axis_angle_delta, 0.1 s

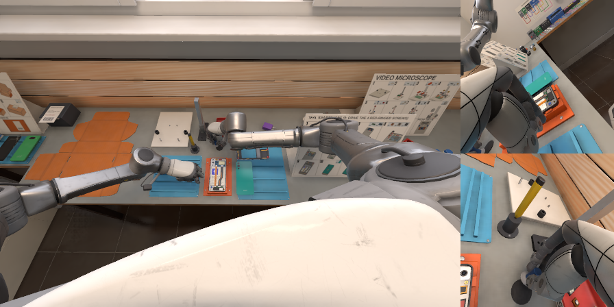R 593 -97 35, 0 0 -100, 79 61 0, 4, tips 17 38 133, 25 58 135, 6 59 134, -11 40 67. L 407 32 57, -9 -29 -95, 30 91 -30, 0, tips 23 -48 87, 19 -51 134, 6 -47 80, -11 -44 71. Base. Head -18 60. Camera 119 -21 744, 47 -16 -87, -31 -95 0

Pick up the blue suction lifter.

right position: -0.2 -0.4 1.7; rotation: 0.04 0.05 -1.00 0.7; gripper: 0.0; thumb: 0.0 1.5 -0.6; index: -0.2 -0.9 -0.4; middle: 0.0 -0.6 -0.3; ring: -0.1 0.1 -0.1
left position: 0.0 0.0 0.0; thumb: 0.0 0.0 0.0; index: 0.0 -0.1 0.0; middle: 0.0 0.0 0.0; ring: 0.0 0.0 0.0
base: 0.0 0.0 0.0
head: 0.1 0.0
